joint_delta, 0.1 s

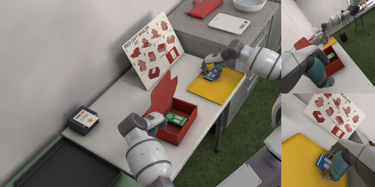R joints 15 29 3 98 23 -63 4, 632 -459 25, 0 -8 -100, 100 -6 1, 51, tips 21 21 153, 30 92 154, 6 91 154. L joints 42 44 -36 99 90 -70 -58, 596 158 145, 1 -17 -98, -6 98 -17, 59, tips 21 -18 153, 30 -98 154, 6 -98 155. Torso joints 541. Base. Camera 22 942 1338, 46 -55 -69, -81 -58 -8

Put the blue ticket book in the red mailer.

R501506502515503481504485t501512499i500492499m500494499 L500501501502500500501501t500500500i500500500m500500500 B500500500
